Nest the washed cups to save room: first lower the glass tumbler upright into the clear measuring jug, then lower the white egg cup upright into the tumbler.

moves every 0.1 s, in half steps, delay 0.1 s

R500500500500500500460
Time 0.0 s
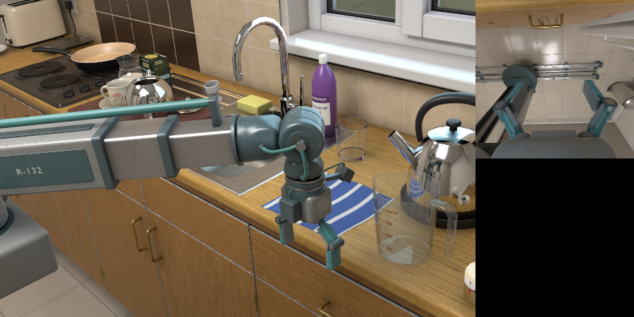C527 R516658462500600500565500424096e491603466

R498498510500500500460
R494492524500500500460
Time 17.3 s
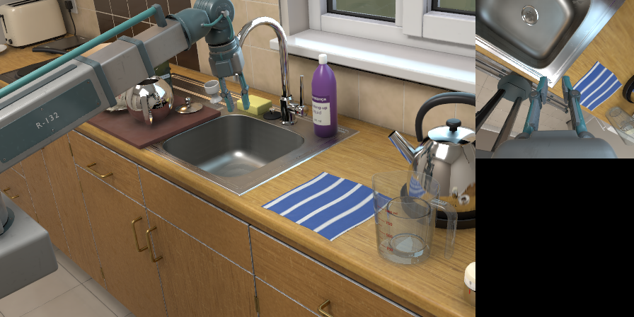C527 R485634588514599507598488482026e461583566

R430508629506530501500
R434510630506530501500
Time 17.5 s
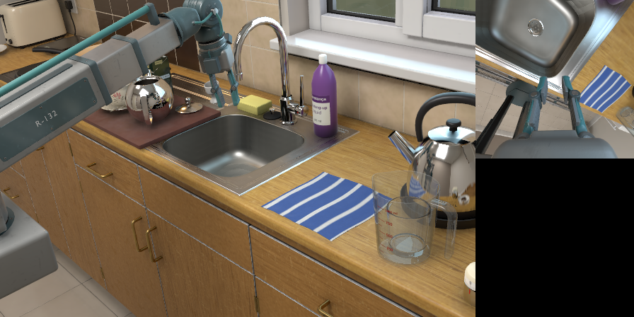C527 R479635598514599507595488472026e455584575

R435510633504530500500
R439512635504530500500
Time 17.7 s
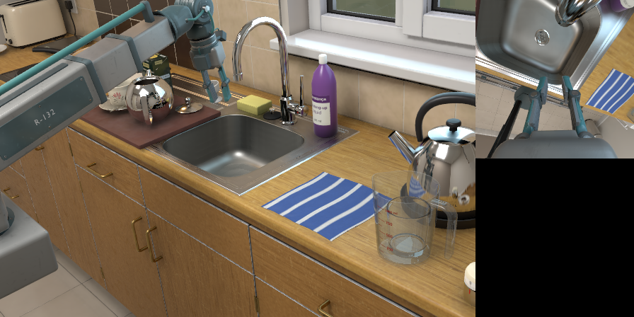C527 R474636609515599507593488464026e450584584

R444512637504530500500
R449512637505530498500
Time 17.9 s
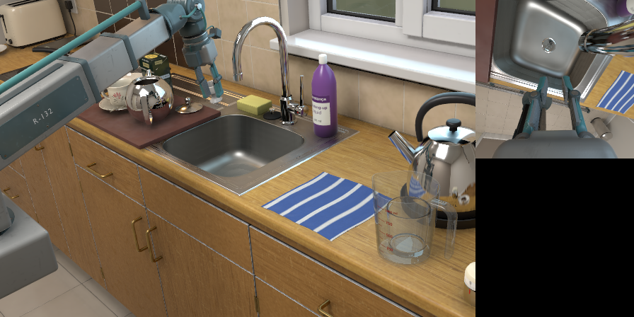C527 R468637623516598506588488454026e444586600

R452510638505530498500
R456510640504530500500
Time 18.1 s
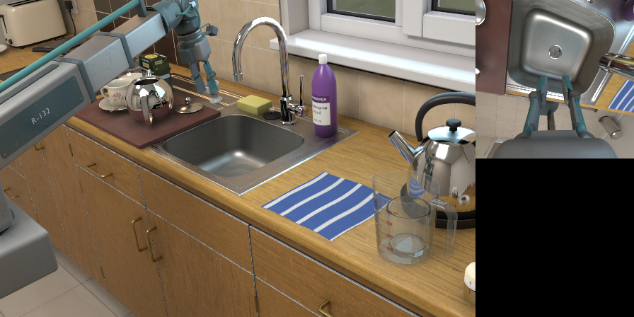C527 R465638632517598506585488448026e442586605

R462512641504530500500
R471514640506530501500
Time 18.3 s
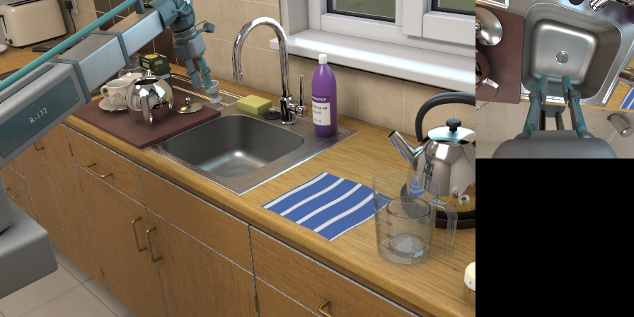C527 R461639643518598506580489441026e439587616

R476514640504530500500
R484512640504526500500
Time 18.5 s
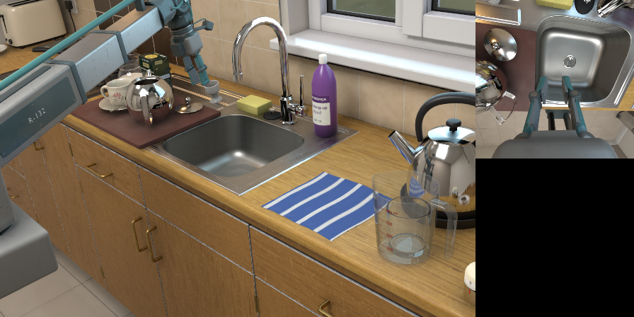C527 R459640658519598505573490432026e437588633

R488514641504522500500
R494516644504518500500
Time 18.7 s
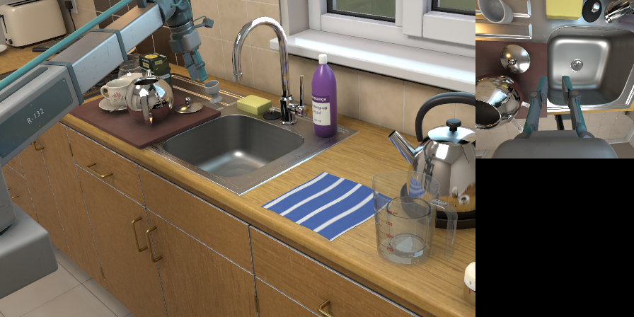C527 R458641666519598505569490428026e436588638

R495518644503512499500
R497522645
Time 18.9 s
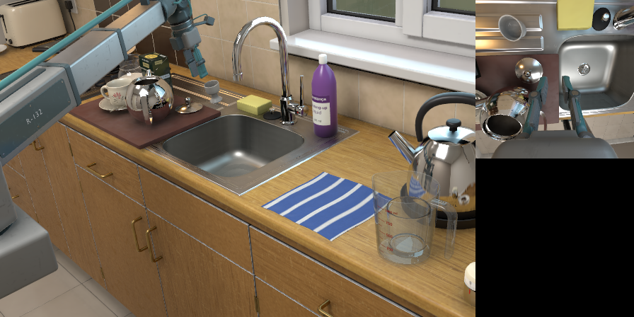C527 R457643681520598505565491424026e436590656

R497526645
R499532635
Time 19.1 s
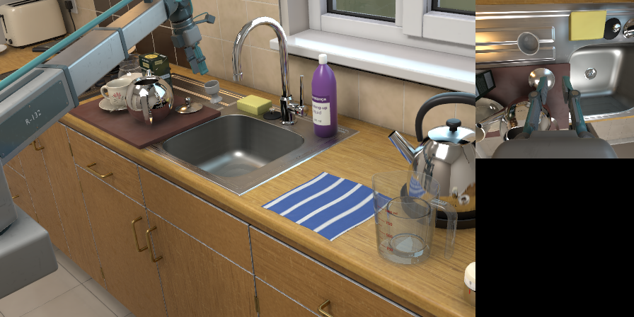C527 R457645693520598505564491424026e436591668

R497536621
R499536591
